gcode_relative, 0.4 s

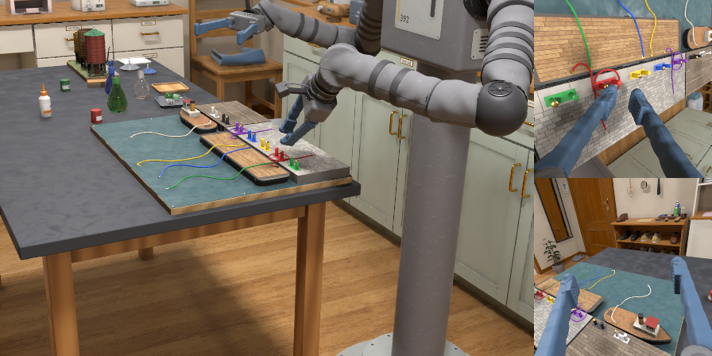R 443 -415 1049, 84 54 -7, 54 -84 6, 124. L 459 27 898, 13 -63 -76, -28 -76 59, 17. Camera 1234 1482 1430, -42 -83 -36, -90 44 2

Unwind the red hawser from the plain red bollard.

T2 G91 G1 X-8.7 Y5.5 Z-8.2 A0.0 B0.1 C-0.1 S16.9
